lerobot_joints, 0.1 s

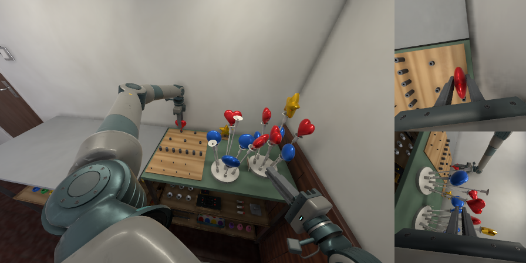R joints 11 2 -24 138 -141 66 -105, 500 87 240, 52 84 -12, 6 10 99, 9. L joints 93 66 -113 54 103 -74 -68, 584 733 78, 0 0 -100, 80 59 0, 36. Torso joints 701. Base. Head 46 38. Camera 115 66 648, 54 57 -62, 72 -69 0
{"right_j1.pos": 10.6, "right_j2.pos": 2.3, "right_j3.pos": -23.7, "right_j4.pos": 138.0, "right_j5.pos": -140.5, "right_j6.pos": 66.4, "right_j7.pos": -105.2, "right_grip.pos": 7, "left_j1.pos": 93.1, "left_j2.pos": 65.9, "left_j3.pos": -113.3, "left_j4.pos": 53.7, "left_j5.pos": 103.2, "left_j6.pos": -74.3, "left_j7.pos": -67.8, "left_grip.pos": 28, "t1.pos": 700.8, "forward.pos": 0.0, "left.pos": 0.0, "turn_left.pos": 0.0, "pan.pos": 46.2, "tilt.pos": 38.0}

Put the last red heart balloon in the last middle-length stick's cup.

{"right_j1.pos": 10.2, "right_j2.pos": 2.4, "right_j3.pos": -23.8, "right_j4.pos": 137.8, "right_j5.pos": -140.5, "right_j6.pos": 66.0, "right_j7.pos": -105.6, "right_grip.pos": 8, "left_j1.pos": 99.6, "left_j2.pos": 69.5, "left_j3.pos": -114.6, "left_j4.pos": 63.0, "left_j5.pos": 100.3, "left_j6.pos": -76.9, "left_j7.pos": -61.6, "left_grip.pos": 28, "t1.pos": 703.3, "forward.pos": 0.0, "left.pos": 0.0, "turn_left.pos": 0.0, "pan.pos": 46.0, "tilt.pos": 38.0}
